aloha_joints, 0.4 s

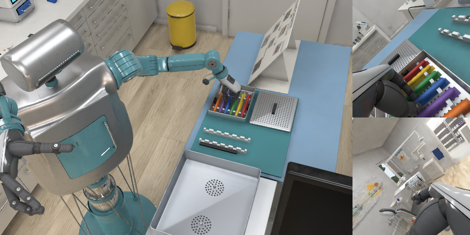R joints 124 38 -65 109 -132 96 -27, 510 -152 706, 83 55 -10, 54 -84 -11, 96, tips 15 -12 123, 21 106 124, 4 106 125. L joints -36 31 62 93 59 -65 -17, 150 664 38, -9 -6 -99, -85 -52 11, 1, tips 15 -34 125, 16 -57 126, 6 -44 68. Torso joints 385. Base. Camera 947 -158 1233, -55 36 -75, 63 77 -9
[-0.635, 0.537, 1.089, 1.630, 1.025, -1.138, -0.302, 0.01, 0.015, -0.034, 0.125, 0.016, -0.057, 0.126, 0.006, -0.044, 0.068, 2.168, 0.661, -1.136, 1.907, -2.297, 1.669, -0.467, 1.00, 0.015, -0.012, 0.123, 0.021, 0.106, 0.124, 0.004, 0.106, 0.125, 0.385, 0.000, 0.000, 0.000]

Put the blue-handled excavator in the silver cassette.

[-0.636, 0.537, 1.089, 1.630, 1.025, -1.138, -0.302, 0.08, 0.015, -0.031, 0.125, 0.015, -0.062, 0.126, 0.006, -0.044, 0.069, 2.168, 0.662, -1.136, 1.907, -2.297, 1.669, -0.467, 1.00, 0.015, -0.012, 0.123, 0.021, 0.106, 0.124, 0.004, 0.106, 0.125, 0.385, 0.000, 0.000, 0.000]
